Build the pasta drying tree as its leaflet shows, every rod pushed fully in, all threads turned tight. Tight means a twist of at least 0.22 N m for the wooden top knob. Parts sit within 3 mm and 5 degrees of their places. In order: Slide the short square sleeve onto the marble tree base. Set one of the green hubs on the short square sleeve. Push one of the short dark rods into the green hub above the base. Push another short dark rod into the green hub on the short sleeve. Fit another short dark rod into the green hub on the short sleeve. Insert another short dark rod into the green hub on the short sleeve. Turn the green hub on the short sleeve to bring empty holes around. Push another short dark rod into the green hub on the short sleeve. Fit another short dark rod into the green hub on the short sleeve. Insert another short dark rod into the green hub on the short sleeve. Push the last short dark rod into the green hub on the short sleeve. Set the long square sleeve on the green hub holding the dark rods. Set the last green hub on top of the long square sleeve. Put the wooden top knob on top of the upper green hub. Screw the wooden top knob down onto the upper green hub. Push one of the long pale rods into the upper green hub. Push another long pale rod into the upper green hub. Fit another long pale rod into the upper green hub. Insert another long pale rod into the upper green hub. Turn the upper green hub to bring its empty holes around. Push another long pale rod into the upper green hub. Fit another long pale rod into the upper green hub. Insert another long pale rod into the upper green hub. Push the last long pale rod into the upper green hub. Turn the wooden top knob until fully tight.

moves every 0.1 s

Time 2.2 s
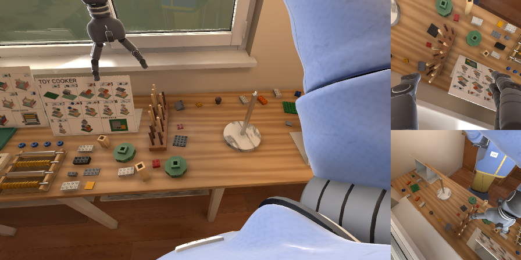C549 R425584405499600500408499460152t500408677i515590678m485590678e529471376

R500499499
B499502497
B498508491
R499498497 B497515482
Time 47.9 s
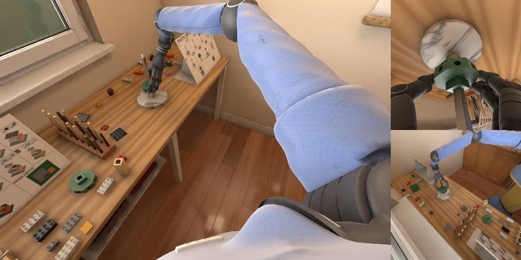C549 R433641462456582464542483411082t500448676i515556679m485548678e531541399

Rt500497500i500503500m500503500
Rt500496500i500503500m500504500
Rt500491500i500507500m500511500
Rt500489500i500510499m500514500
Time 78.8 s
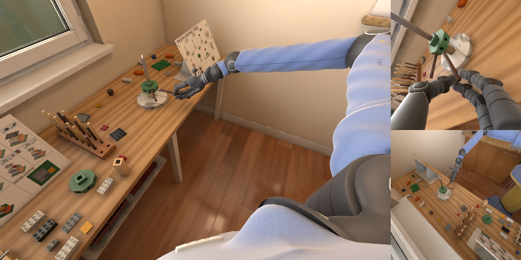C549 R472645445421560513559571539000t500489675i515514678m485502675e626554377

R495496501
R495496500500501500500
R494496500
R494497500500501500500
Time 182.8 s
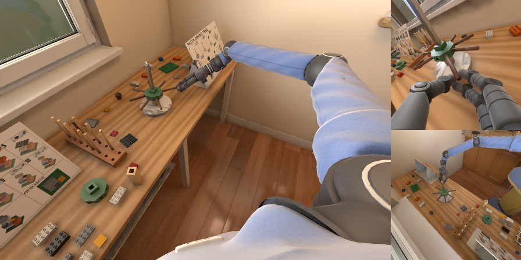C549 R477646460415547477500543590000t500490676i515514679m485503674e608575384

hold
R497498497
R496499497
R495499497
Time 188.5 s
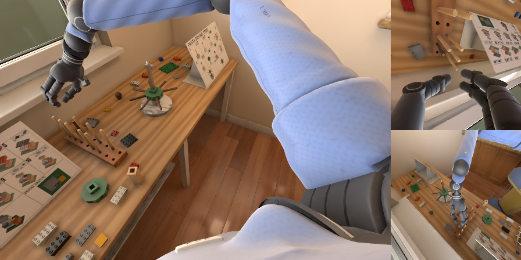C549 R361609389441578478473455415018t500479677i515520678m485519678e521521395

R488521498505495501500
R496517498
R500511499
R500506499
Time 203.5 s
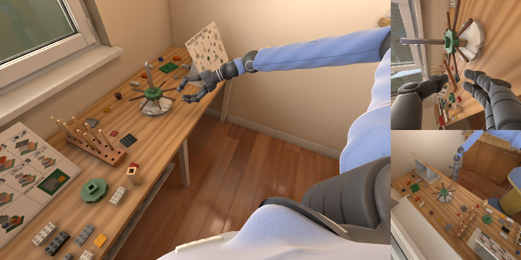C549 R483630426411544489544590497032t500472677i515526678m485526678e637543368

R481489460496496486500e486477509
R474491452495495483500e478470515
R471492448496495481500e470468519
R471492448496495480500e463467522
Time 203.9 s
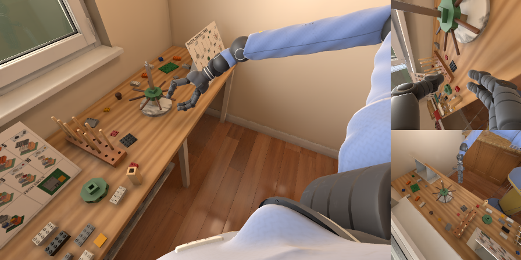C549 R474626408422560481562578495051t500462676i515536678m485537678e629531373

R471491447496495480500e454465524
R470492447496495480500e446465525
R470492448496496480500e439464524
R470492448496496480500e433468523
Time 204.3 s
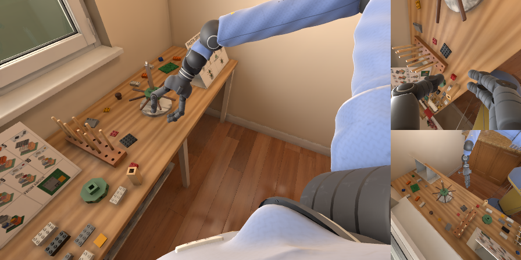C549 R461624382447580472584554495052t500462676i515536678m485537678e607516383

R470492446497495480500e432487524
R470493446497496480500e433511526
R470494446497496480500e427524526
R469494447497496481500e420527522
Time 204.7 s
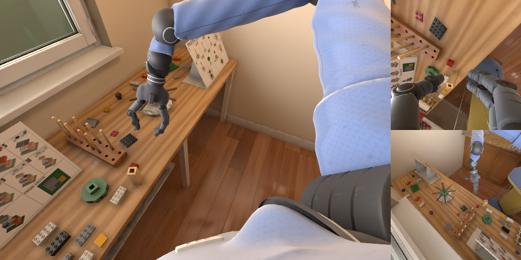C549 R450621360475590466596527499052t500462676i515536678m485537678e577516394

R470495449498497482500e418514514
R474497454499497484500e423497505
R481506463499497488500e439488499
R489516472499498492500e458498499
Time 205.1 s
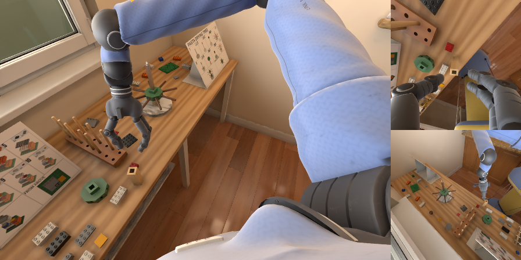C549 R440622340498593463600503503052t500462676i515536678m485537678e545516397

R495519483e479508501
R498517491
R500511495
R500506497
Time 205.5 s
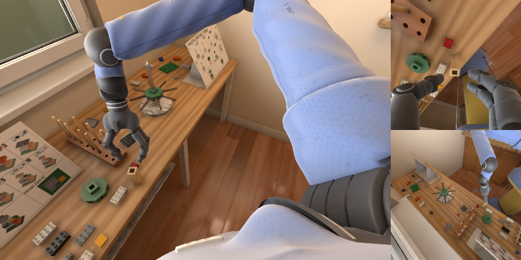C549 R439629335501593462600500504052t500462676i515536678m485537678e538520397

hold
hold
R500499498
hold
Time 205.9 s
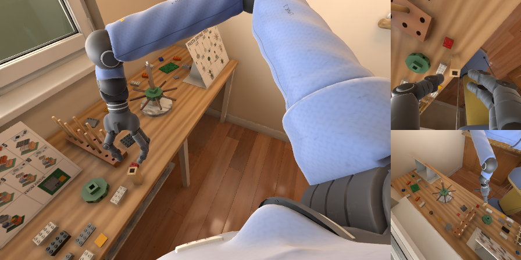C549 R439630335501593463600501503052t500462676i515536678m485537678e538520397

hold
hold
hold
R499506495500501499500
R498515491500502499500
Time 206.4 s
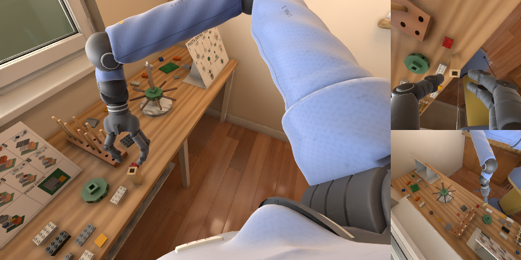C549 R438632334501593462600500502052t500462676i515536678m485537678e537521397

R498523488
R499526488500501500500
R500523489
R500517492
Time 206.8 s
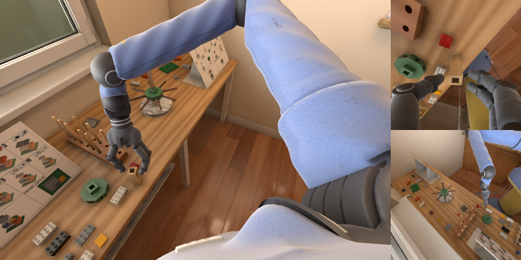C549 R438643329501592462600499501052t500462676i515536678m485537678e534530398

R500511495
R500506497
hold
hold
R499499499
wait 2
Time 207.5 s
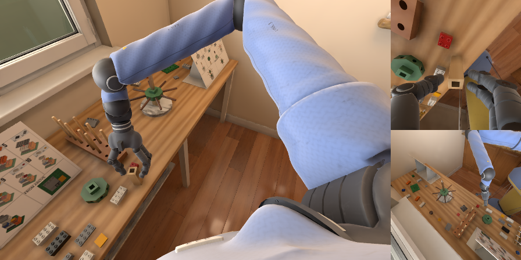C549 R438645329501593462600500501052t500462676i515536678m485537678e533532399

hold
R500499499
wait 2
Rt500505500i500495500m500494500
hold
Rt500505500i500495500
Rt500505500i500495500m500494500
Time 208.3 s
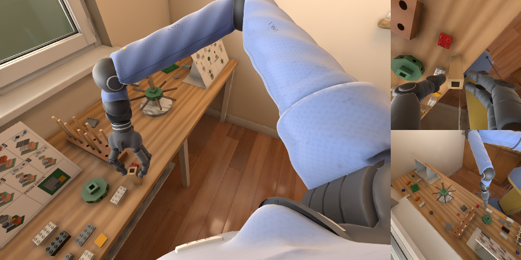C549 R438645329501593462600500501042t500467676i515532678m485532678e533532399

Rt500505500i500495500m500494500
Rt500505500i500495500m500494500
Rt500505500i500495500m500494500
Rt500505500i500495500m500494500
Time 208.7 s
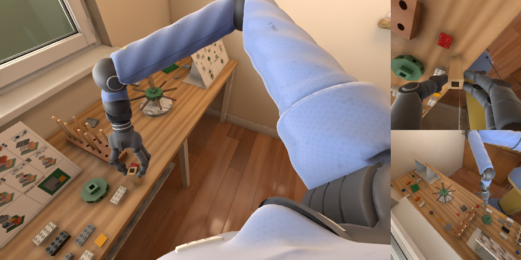C549 R438645329501593462600500501031t500473676i515526678m485525678e533532399

Rt500499500i500495500m500499500
Rt500504499i500497499m500496499
Rt500513495i500492497m500490496
Rt500522492i500487495m500484494
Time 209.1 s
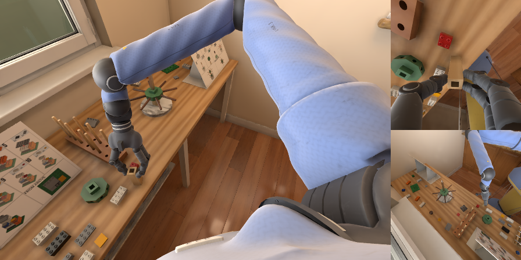C549 R438645329501593462600500501028t500473676i515524678m485524678e533532399

Rt500523491i500484494m500483493
Rm500483494
Rm500482494
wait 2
R500491499
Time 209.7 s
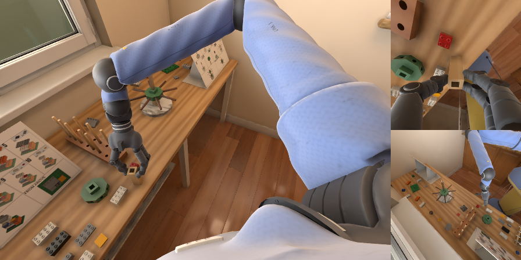C549 R438645329501593462600500501026t500475676i515524678m485523678e533532399

R500482500e505486499
R499471502501502500500
R499464507502504499500
R500460520503510498500
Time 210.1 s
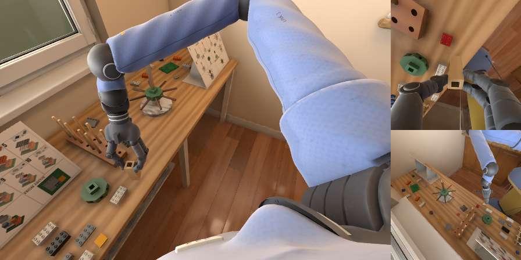C549 R438636330500593463600500499026t500475676i515524678m485523678e536524398

R500460533503516497500
R501463542504521497500
R500467546505523497500e526479496
R500469547505524497500e524480495
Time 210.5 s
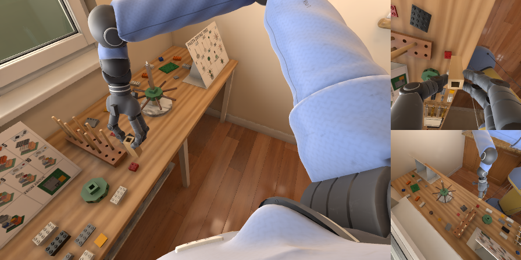C549 R439618348494595470595496469026t500475676i515524678m485523678e547514396

R500469548505525498500e523484495
R501469547505525498500e521486495
R501468548505524499500e519486495
R500469547504524499500e516487495
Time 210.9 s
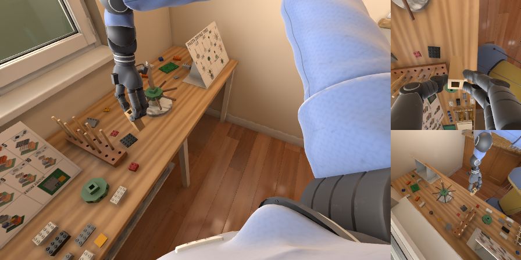C549 R439605370487597480576497436026t500475676i515524678m485523678e557507394

R500469547503525500500
R500469547503525501500
R501469548503525501500e512489495
R500469548503525501500e510475490
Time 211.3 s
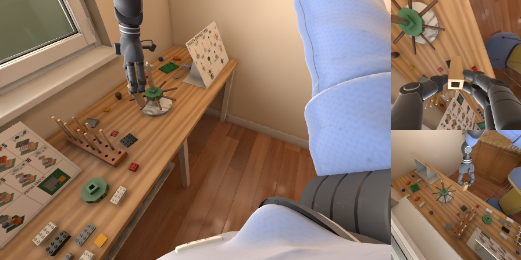C549 R439592392480597489547499412026t500475676i515524678m485523678e563502392

R500469547503524502500e508462484
R500468546502524503500e508472487
R500468547501525504500e507489494
R501470548501525504500e506498498
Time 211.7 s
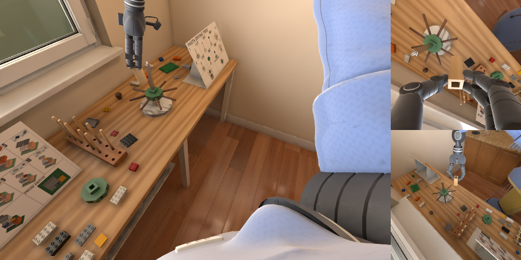C549 R439580412475597498516502401026t500475676i515524678m485523678e566490387

R501470548501524505500e504499499
R500470544501523505500e502500500
R500473539501521505500
R499481533500518505500
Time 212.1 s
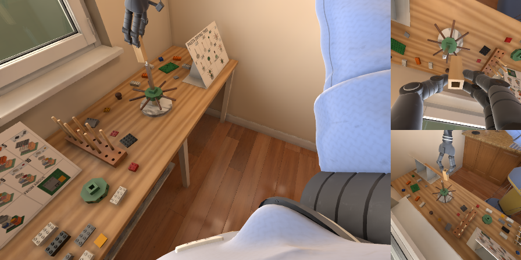C549 R440566435468594508476500403026t500475676i515524678m485523678e567490386

R499491527500514504500
R500503516501508502500
R500511505501503501500e502507503
R499510499
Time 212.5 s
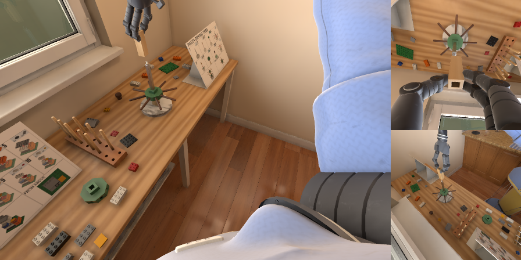C549 R440567443466593512463499407026t500475676i515524678m485523678e567492387

R499504497
R500501497
hold
hold
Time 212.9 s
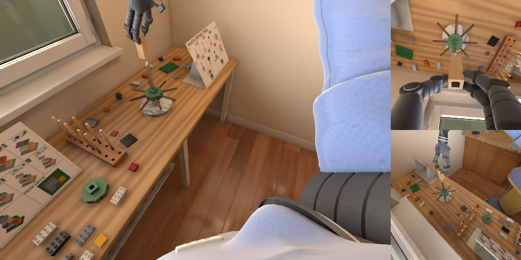C549 R440569443466593513463499407026t500475676i515524678m485523678e568493387

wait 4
R499500499
R500502500500501500500
R500503500
R501503500
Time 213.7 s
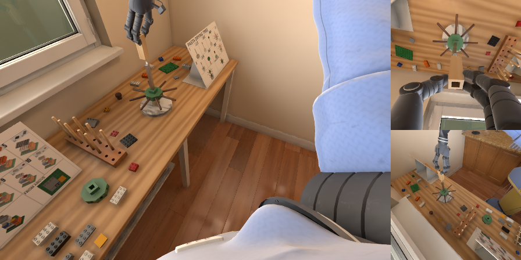C549 R440570443466593513462499408026t500475676i515524678m485523678e568493388

R501503500500501500500
R501504501
R500504501500501501500
R500504500
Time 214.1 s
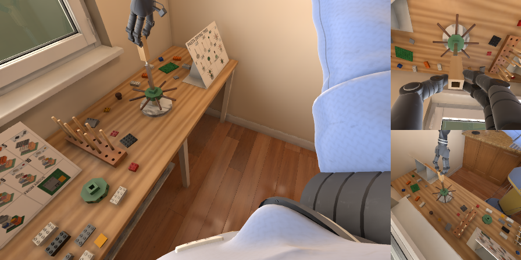C549 R440572444466593513461498408026t500475676i515524678m485523678e569495388

R500504500
R500504499500501500500
R500504499
R499503498
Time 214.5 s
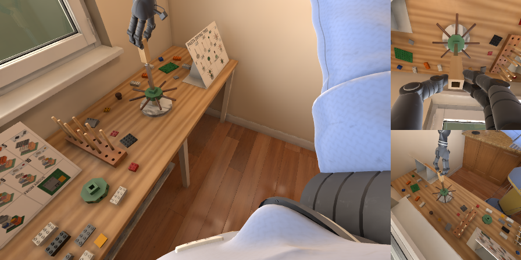C549 R441575445465593513460498409026t500475676i515524678m485523678e569497389

R499503498
R500504499
R500504499
R500504499
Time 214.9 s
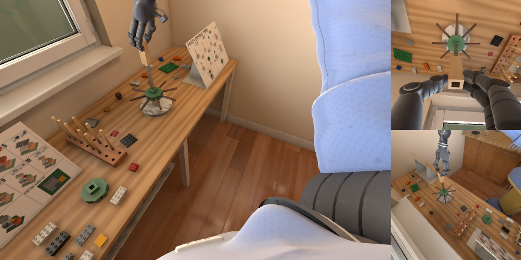C549 R441577445465593513460498409026t500475676i515524678m485523678e570498389

R499504498
R499504498
R500504499
R500504499
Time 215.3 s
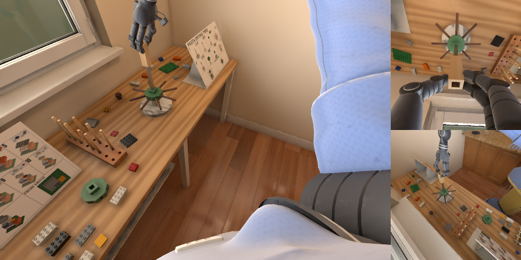C549 R441579445465593513460498409026t500475676i515524678m485523678e570499390

R500504498
R500504498
R499504498
R499502498
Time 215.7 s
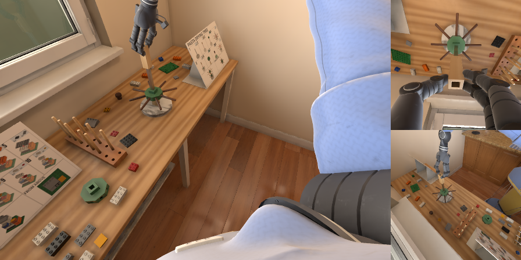C549 R441582445465593513460498409026t500475676i515524678m485523678e570501390

R499500499
hold
hold
R500499498
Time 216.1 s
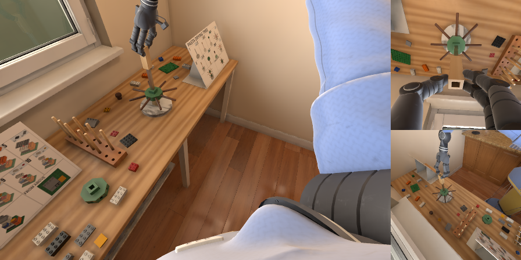C549 R441583445465593513460498409026t500475676i515524678m485523678e570501390

R500505498
R499512498
R499521499
R500528499
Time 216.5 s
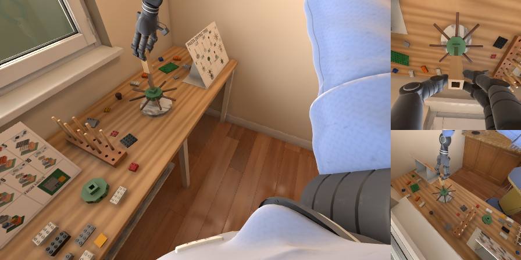C549 R441590445465593513460498409026t500475676i515523677m485523678e570504391

R500537498
R499540499
R499536499
R499531498
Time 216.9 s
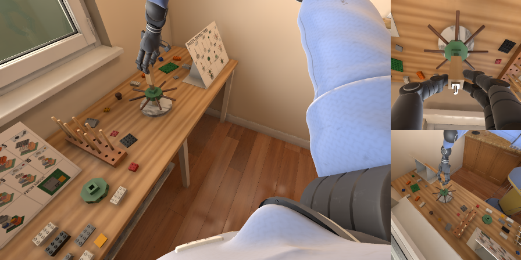C549 R441606445465593513460498409026t500475676i515523677m485523678e570513394

R499524498
R499518499
R499512499
R499507498
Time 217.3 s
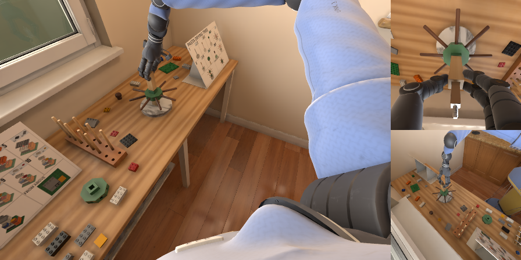C549 R441614445465593513460498409026t500475676i515523677m485523678e571519395

R499502498
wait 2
Rt500512496i500491497m500490497
Rt500501500i500499500m500499500
R499499498t500499500i500501500m500501500
R500498498t500498500i500503500m500503500
R502494498t500497500i500504500m500504500
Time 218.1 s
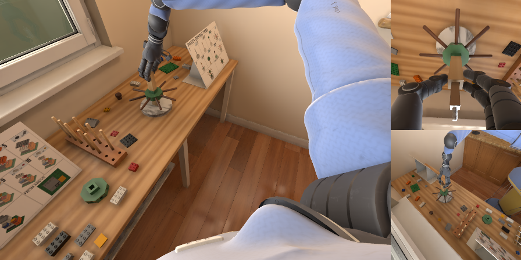C549 R441614445465593513459498409030t500472676i515525678m485525678e571519395

R504489497t500493500i500507500m500509500
R507482496t500493500i500507500
R510477495t500496500m500505500
R511475494
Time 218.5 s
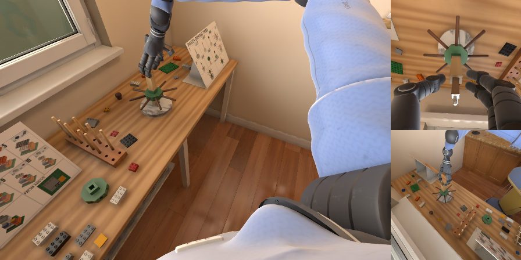C549 R445606443465593514459498409045t500465676i515533678m485533678e575516394

R510477494
R506486496e504493497
hold
R499498499
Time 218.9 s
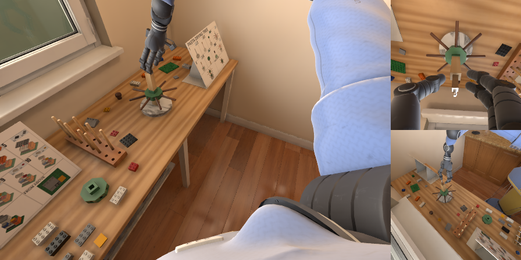C549 R447602442465593513460498409045t500465676i515533678m485533678e577512393

hold
R500498499
hold
R500498499
hold
R500498499
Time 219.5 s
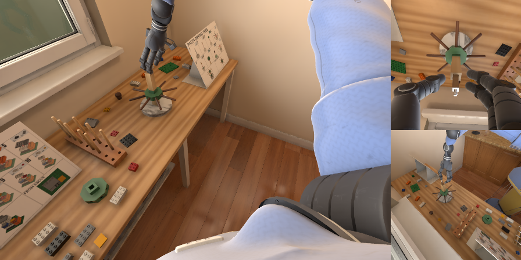C549 R447601442465593513460498409045t500465676i515533678m485533678e577512392

hold
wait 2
R503492498t500491500i500509500m500509500
R505486494500499500500t500483500i500517500m500517500
R502488483500498500500t500476500i500524500m500524500
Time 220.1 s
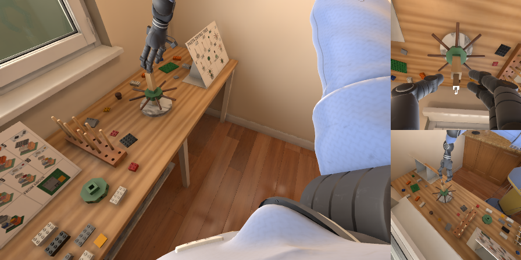C549 R449599442465593513460498408060t500458677i515540678m485540678e579511392

R495497471500497500500t500474500i500527500m500527500
R488506459500495499500i500519500
R483512451500494499500e495502502
R481515447500494499500
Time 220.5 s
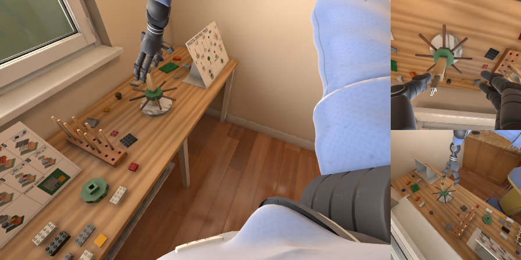C549 R445600428465593512465499406109t500434677i515565678m485565679e579511392

R481515446500494500500
R482515446499494500500t500499500
R482515446499493500500e486507505
R482515446500493500500e482504504
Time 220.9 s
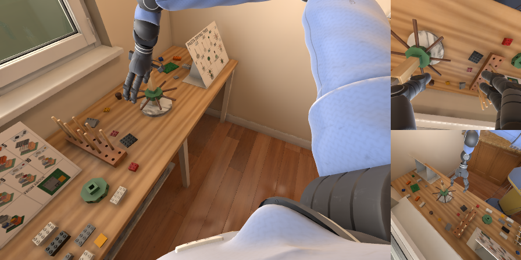C549 R436608402464593508475499403112t500432677i515566678m485567678e573513394

R481515446500493500500e480507505
R481515446499493500500e477508505
R482515447499494500500e476508505
R482515447500494500500e472506504
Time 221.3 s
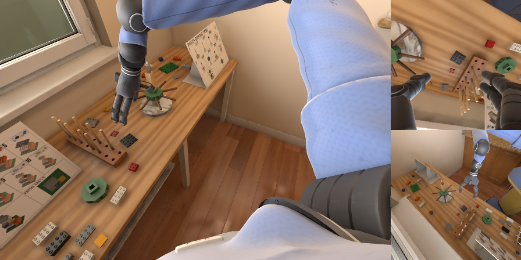C549 R428615379464593505484499401113t500432677i515566678m485567678e562515396

R482514447500493500500
R481515446500493500500
R481515446500494500500
R481515446500494501500e462509501
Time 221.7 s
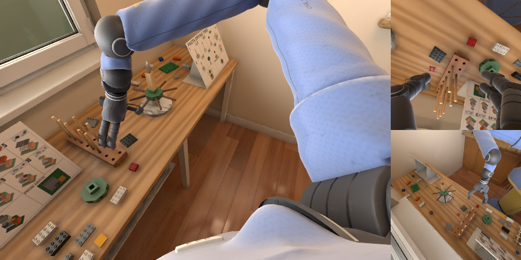C549 R420622356464593502494500400113t500432677i515567678m485567678e545517397

R482515446499493501500e463509500
R482515446499493500500
R482515448500494500500
R483515450500494501500
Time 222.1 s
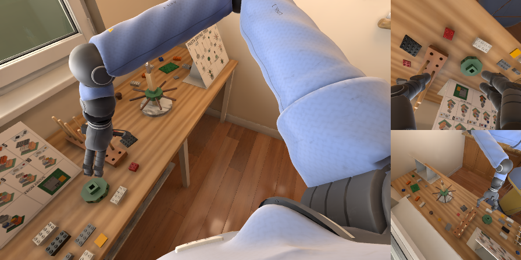C549 R412629333463593499503500400113t500432677i515567678m485567678e525521396

R484516455500495501500
R485520469500496500500e467517495
R488524481e477518497
R491522491e490519501
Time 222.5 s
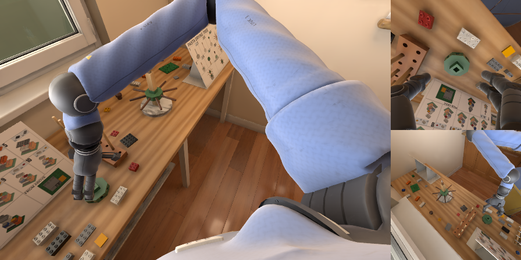C549 R406639319463593497509500400113t500432677i515567678m485567678e510527394

R494516497500500501500e496516501
R497510498
R498506499
hold
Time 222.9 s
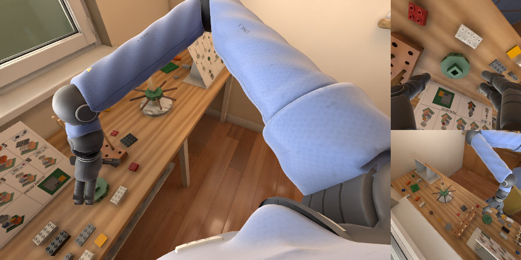C549 R404644318463593497509500400113t500432677i515567678m485567678e508531393

R499500499
hold
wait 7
R499500499
hold
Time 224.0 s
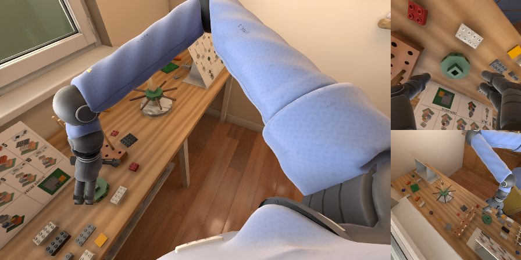C549 R404644318463593497509500400113t500432677i515567678m485567678e508532393

hold
hold
R498505499
R496512499500501500500
